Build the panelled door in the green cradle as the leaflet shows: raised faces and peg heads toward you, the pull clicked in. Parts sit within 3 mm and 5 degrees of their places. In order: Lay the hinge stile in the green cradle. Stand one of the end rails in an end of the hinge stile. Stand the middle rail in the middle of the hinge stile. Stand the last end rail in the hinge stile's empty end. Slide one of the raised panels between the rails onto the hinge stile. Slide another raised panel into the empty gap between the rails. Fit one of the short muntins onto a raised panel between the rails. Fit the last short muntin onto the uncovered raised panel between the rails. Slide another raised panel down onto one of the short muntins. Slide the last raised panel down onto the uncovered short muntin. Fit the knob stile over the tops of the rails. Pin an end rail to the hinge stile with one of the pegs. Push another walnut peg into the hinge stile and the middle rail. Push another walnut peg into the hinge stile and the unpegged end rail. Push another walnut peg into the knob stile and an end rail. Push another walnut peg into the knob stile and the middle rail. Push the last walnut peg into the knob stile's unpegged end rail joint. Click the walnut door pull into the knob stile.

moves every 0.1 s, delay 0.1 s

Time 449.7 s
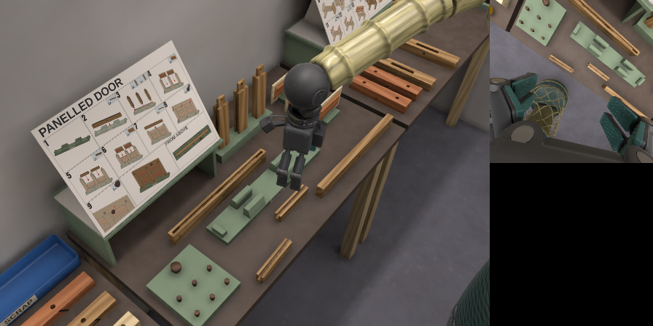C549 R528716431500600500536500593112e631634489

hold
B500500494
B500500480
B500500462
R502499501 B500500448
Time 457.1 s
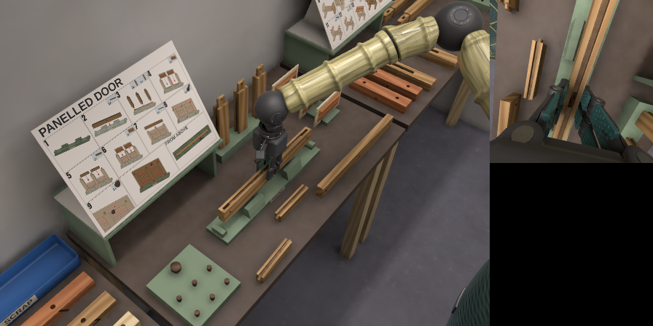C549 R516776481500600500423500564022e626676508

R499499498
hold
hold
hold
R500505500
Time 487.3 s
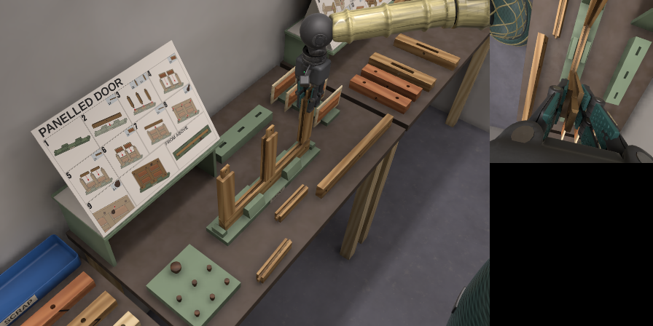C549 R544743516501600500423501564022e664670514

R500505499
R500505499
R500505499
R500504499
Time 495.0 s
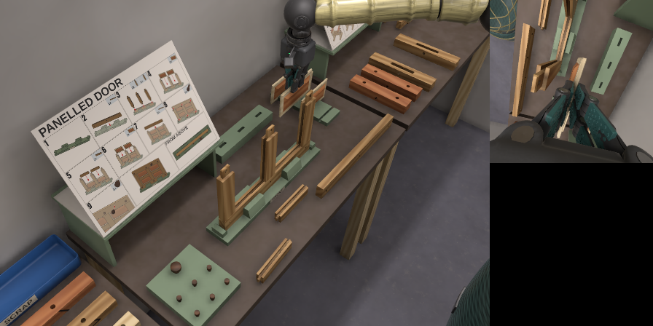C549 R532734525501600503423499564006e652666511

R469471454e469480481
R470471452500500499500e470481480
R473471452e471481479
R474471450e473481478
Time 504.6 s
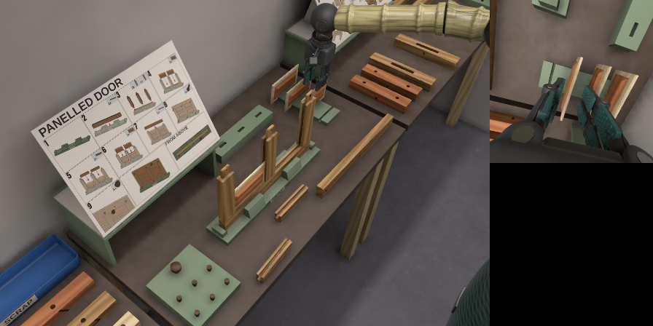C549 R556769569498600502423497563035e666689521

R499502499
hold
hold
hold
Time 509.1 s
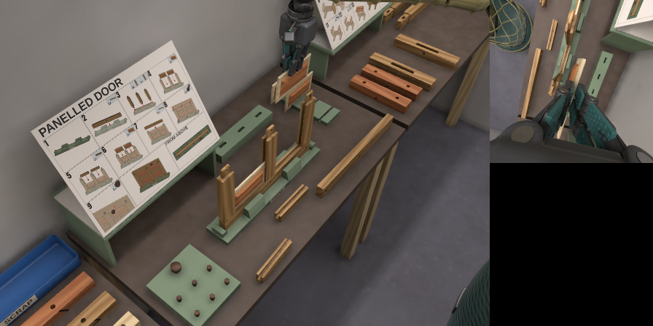C549 R530709511496600496422499563006e653658506

R496483455e497487492
R498498470
R499512487
R500513498498500500500
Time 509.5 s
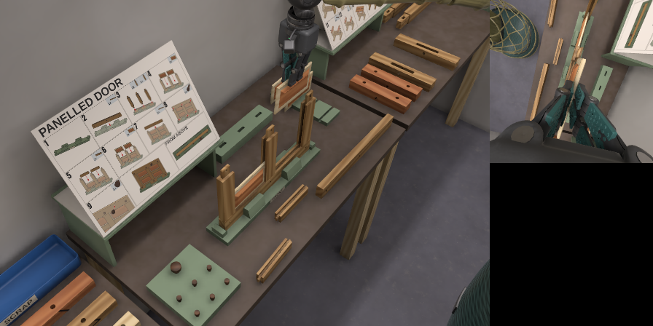C549 R529708498496600496423499563006e652655504

R500506500
R500501499
hold
hold
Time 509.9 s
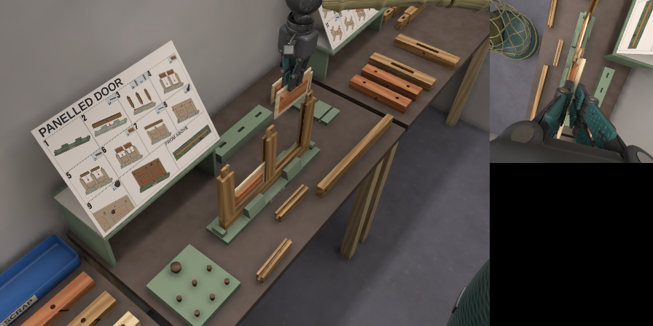C549 R529709498495600494423500563006e652655505

hold
hold
hold
R500503498
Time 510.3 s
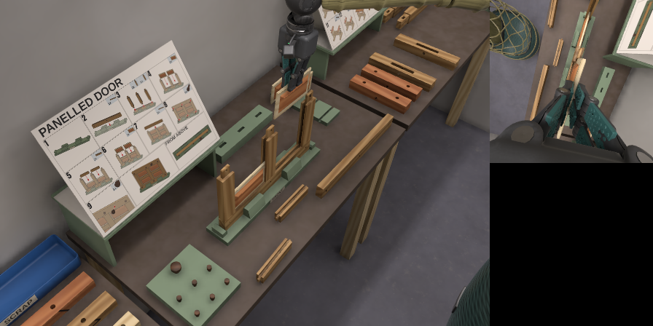C549 R529709498495600494423500563006e652656505

R500507498
R500511499
R500513500
R500513499
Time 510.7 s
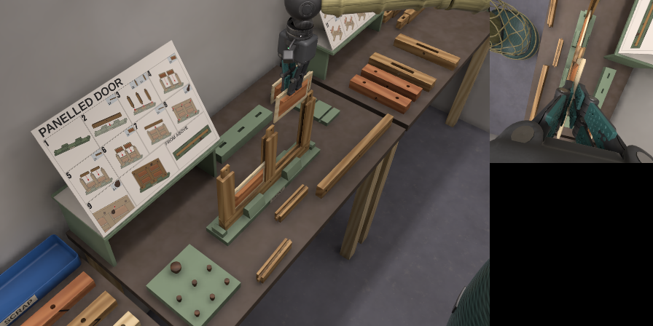C549 R529713498496600494423500563006e652656505

R500513499
R500512499
R500510499e500506503
R500505501
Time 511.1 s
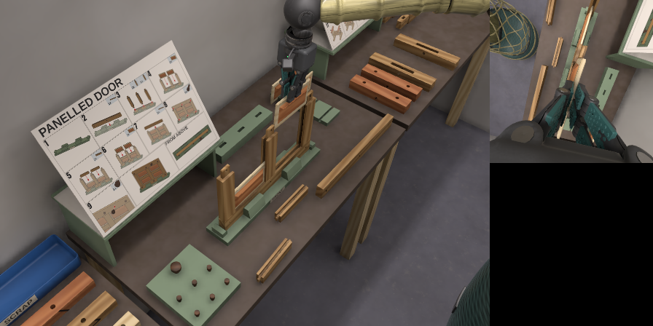C549 R529719497496600494423500563006e652658507

R501502502501500500500
R500501500502500499500
R499502497503500498500
R497504496504500497500
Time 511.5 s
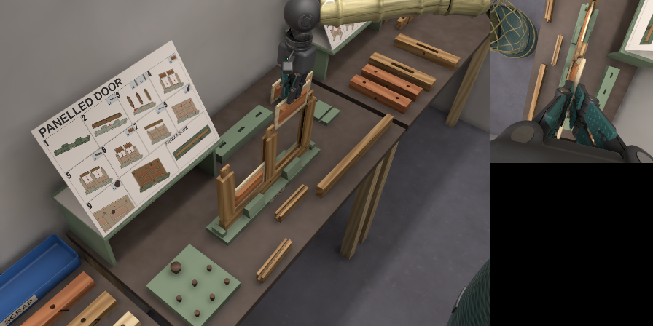C549 R529721498497600497423500563006e651658506

R497504496504500497500
R498502497
hold
hold
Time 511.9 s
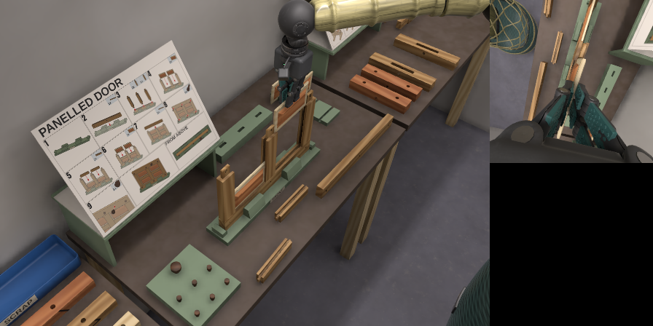C549 R528722497500600500423500563006e649657505

hold
hold
R500512499
R500525499
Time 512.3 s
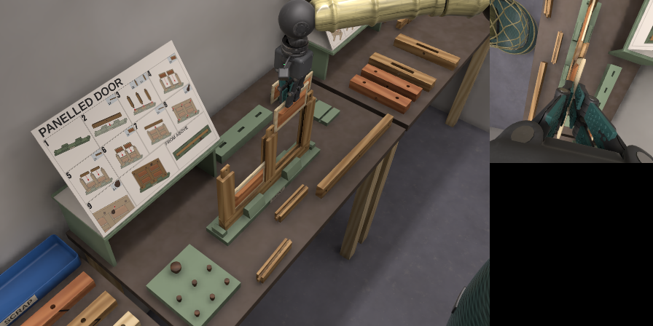C549 R528722497499600500423499563006e649657505

R499534500499501499500e496514507
R500536500e496516508
R500537500500500500500e497514507
R500536499e497512506
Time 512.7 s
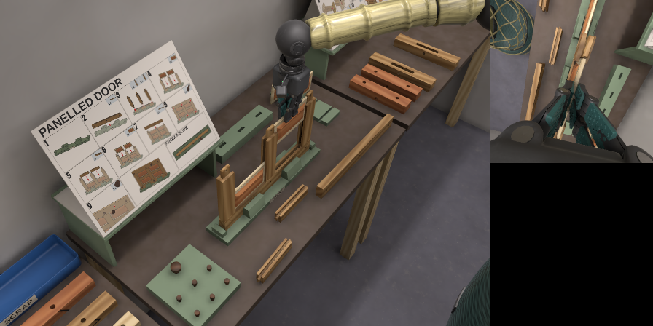C549 R528740497500600499423501564006e647663508

R500536499e496513506
R500537499e496513506
R500535500e495513505
R500531500e495512504
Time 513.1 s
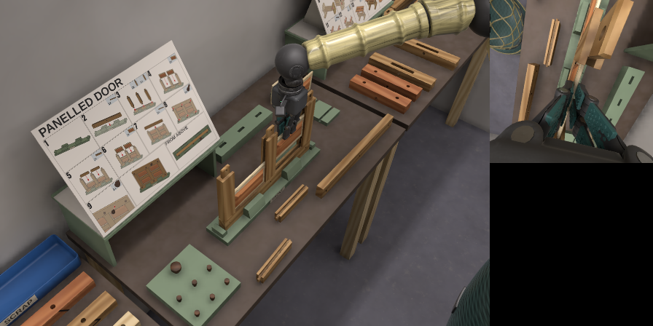C549 R528754497500600499423501564006e645667510

R500522499e497509503
R500514499
R500509499
R500508499
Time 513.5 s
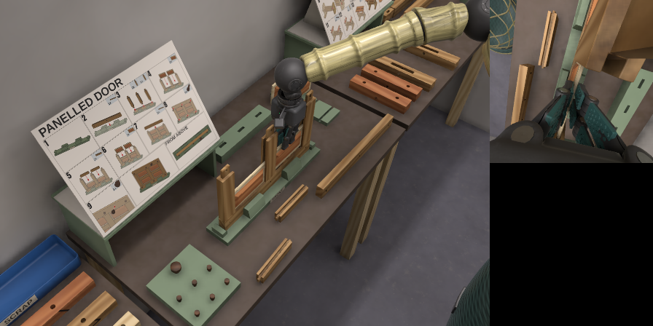C549 R528763497500600499423501564006e643671511

R500505499
hold
hold
R500501500500500500540
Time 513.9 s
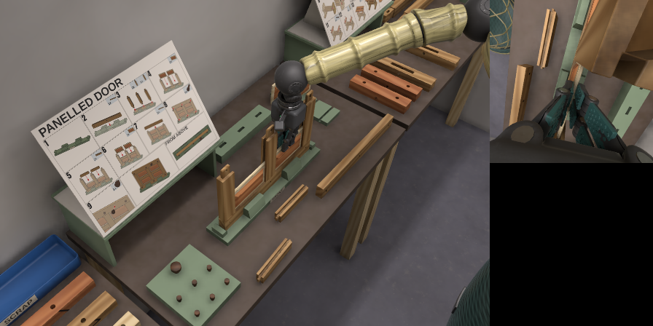C549 R528764497500600500423500564006e643672512

hold
hold
R500499499
hold
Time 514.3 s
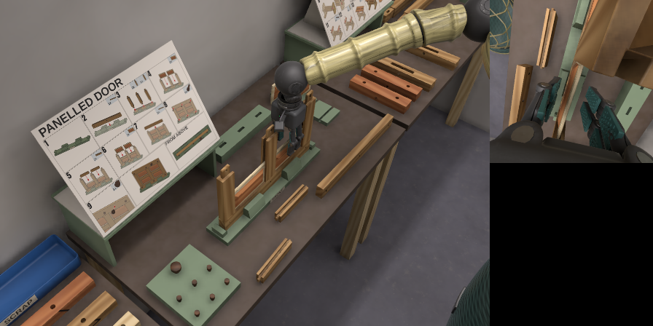C549 R528765497500600499423500564047e643672512

hold
R500493500
R500480500
R500464499e506488496
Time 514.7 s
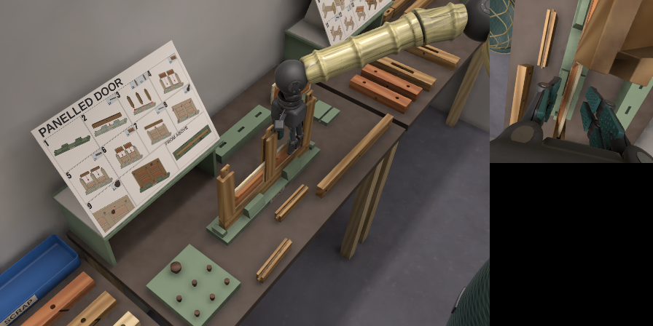C549 R528761497500600499423500564047e644670511

R499450499e508484495
R500444498e507481492
R500443494e506478490
R502448484e504478489
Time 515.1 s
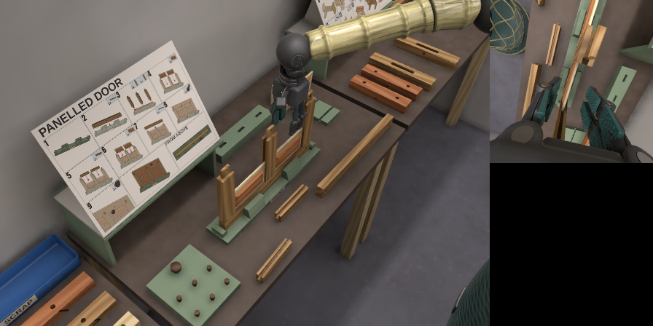C549 R528738496500600499423500564047e647662508

R502454470e502477488
R504467456e500479487
R505481448e497482488
R505500448e494488491
